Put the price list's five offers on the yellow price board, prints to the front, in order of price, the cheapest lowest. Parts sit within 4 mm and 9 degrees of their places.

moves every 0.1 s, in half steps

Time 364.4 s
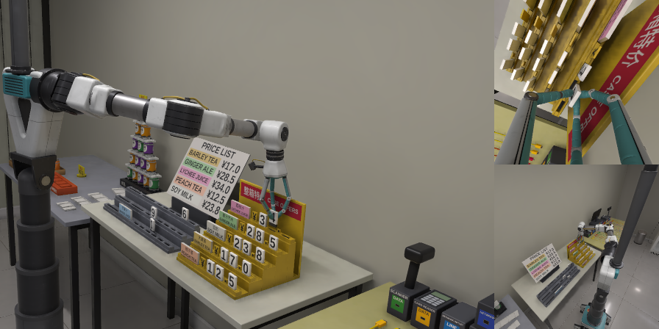C514 R533643654507600505577491563003t500486699i504503699m496502699e458553590

R495506496
R495510496
R494512498
R494512498
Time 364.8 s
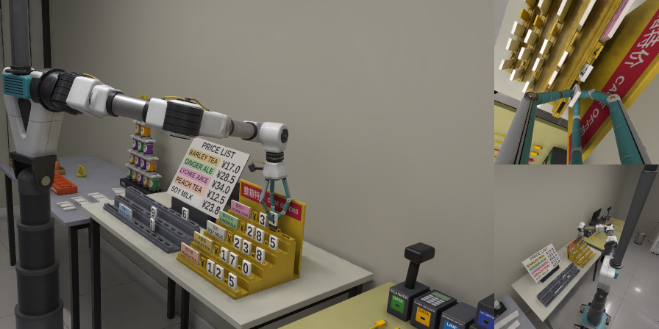C514 R532645653507600506577491563003t500486699i504503699m496502699e458553590

R496514499
R496516499
R496516499
R496514499
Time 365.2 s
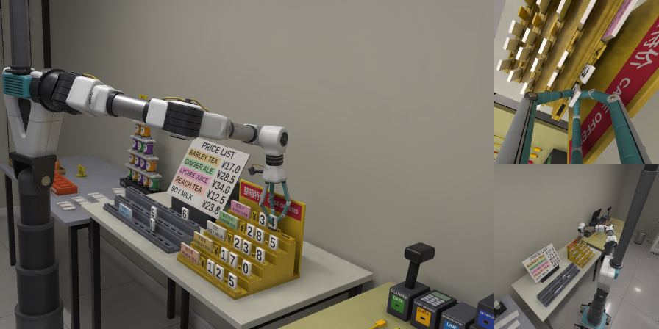C514 R532648653507600505577491563003t500486699i504503699m496502699e458554590

R496512499
hold
hold
hold
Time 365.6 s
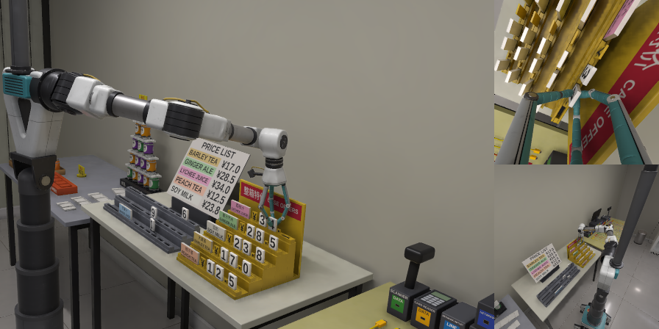C514 R532650653507600505577491563003t500486699i504503699m496502699e458555590

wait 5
Rt500505498i493496497m507496497
Rt500499500i500500501m500500501
Ri501500500m499500500
R496496499t500499500i501501500m499501500
R496494499t500498500i501501499m498501499
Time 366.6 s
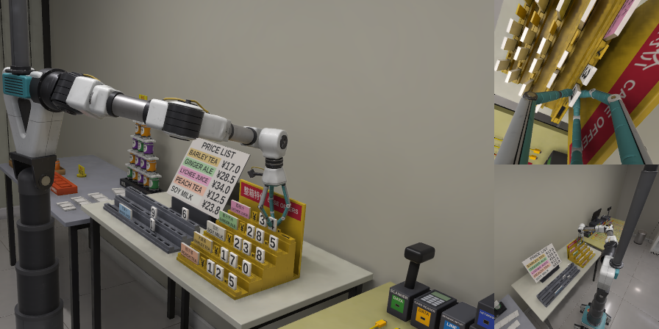C514 R532650653507600505577491563007t500484699i506504700m494504700e458555591

R496488499t500497500i502501500m498501500
R497474500t500492500i511506500m489506500
R493458502t500494500m489506500
R476442512t500498500
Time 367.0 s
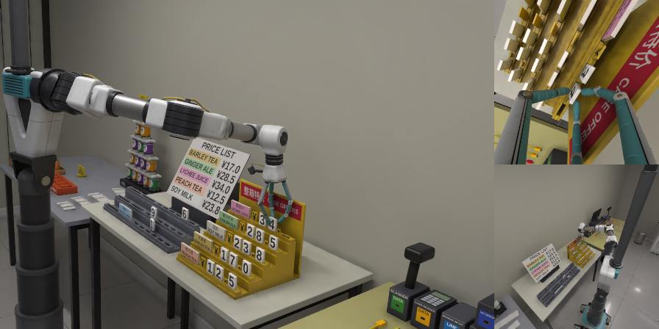C514 R532646653507600506577491563028t500477699i516509699m484510699e458554590

R452434524501500498500t500502500
R418450541502502497500t500503500
R392476556
R373502564504504495500
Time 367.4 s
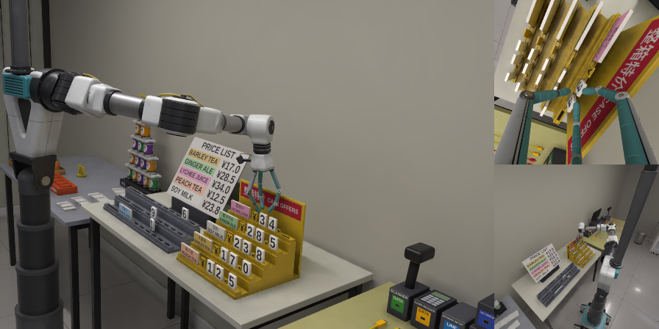C514 R520640660509599506577489562028t500480699i517510699m482510699e456551585

R365520571505506494500
R363528571505508494500
R361530570505508494500
R361532573506506492500
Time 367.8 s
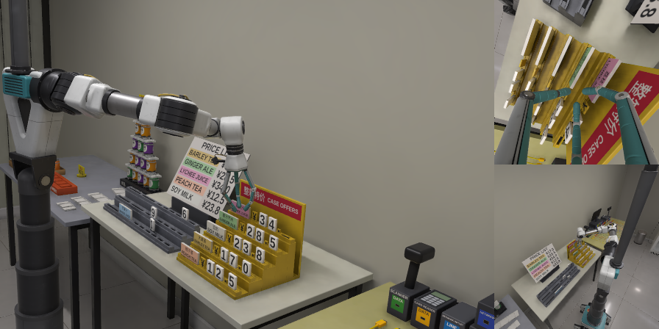C514 R499644671513599508579485559028t500480699i517510699m482510699e455551583

R361532573506506492500
R361532573508506493500
R361532570506508495500e514526534
R361532570506508495500
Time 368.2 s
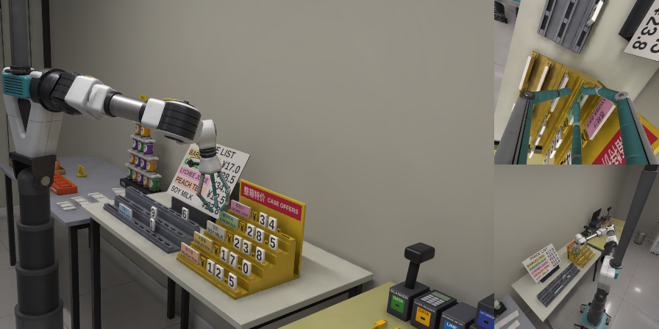C514 R481649681517598510580480556028t500480699i517510699m482510699e456555586

R363532571506508492500
R363532571506506492500
R363534571508506493500
R363532571508508493500
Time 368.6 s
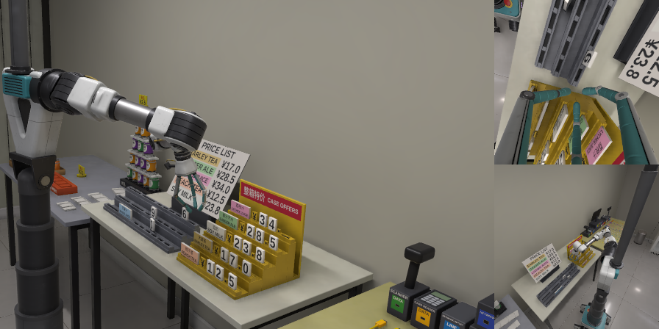C514 R457655694522597513582474552028t500480699i517510699m482510699e459563597

R363532571508508493500
R363532571506508492500e501584604
R364532572506506492500
R365534571506506492500
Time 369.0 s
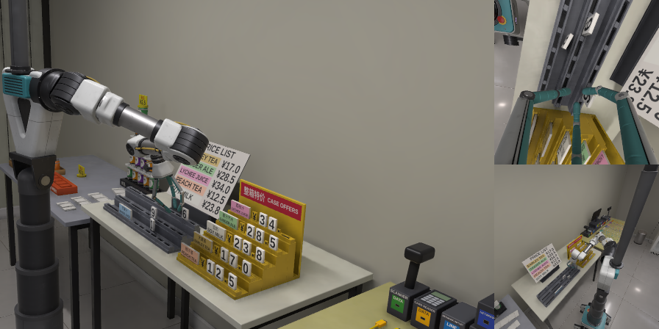C514 R437661706527595515583469547028t500480699i517510699m482510699e460577614

R368536568506506495500
R384540560e466580600
R405544548e465566582
R439544531e475544549
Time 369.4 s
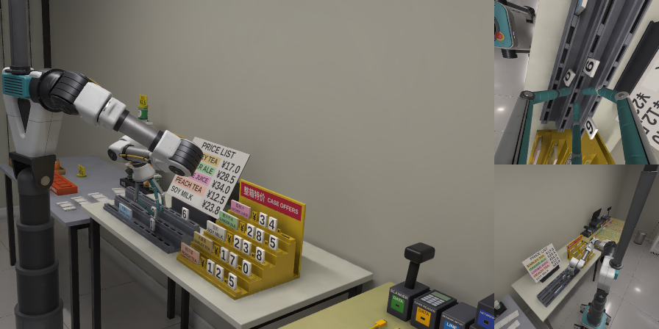C514 R421666715529594516583467545028t500480699i517510699m482510699e455591632

R465540516501500498500e483528522
R485526503
hold
hold
